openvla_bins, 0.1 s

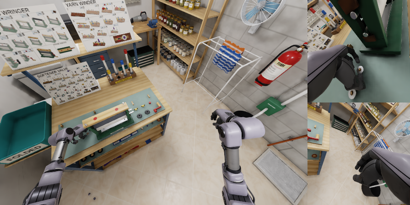R 357 110 606, 2 53 85, 14 -84 52, 16, tips 15 31 124, 22 63 125, 5 62 125, -11 40 66, -27 38 59. L -539 252 841, 0 58 82, -27 79 -56, 20, tips 15 -22 109, 23 -71 110, 5 -43 74, -11 -40 66, -27 -37 60. Base. Head 0 55. Camera 852, 0 -57 -82

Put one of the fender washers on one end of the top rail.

128 128 128 128 128 128 42 128 128 128 128 128 128 128 128 128 128 128 128 128 128 128 128 128 128 128 128 128 33 128 127 128 128 129 128 128 128 128 128 128 128 128 128 128 128 128 128 128 128
